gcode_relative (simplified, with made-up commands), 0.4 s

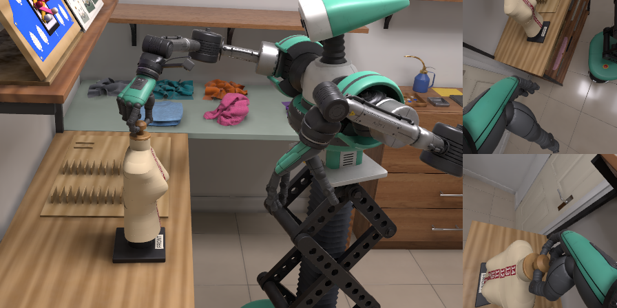R 581 40 348, 2 1 -100, 69 72 2, 14, tips 17 26 106, 18 65 107, 6 45 63, -9 40 58, -21 40 53. L 337 494 362, -23 27 -93, -60 72 36, 96, tips 15 12 123, 21 -106 124, 4 -106 125, -13 -107 122, -28 -104 102. Base. Camera 843 1387 910, -32 -85 -41, -94 33 6

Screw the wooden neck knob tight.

T1 G91 G1 X3.0 Y1.1 Z-0.4 A-0.1 B-0.2 C-6.0 S0.5
T1 M100 (ring) -0.9 0.6 -0.7
T1 M100 (little) -0.4 0.9 -0.6
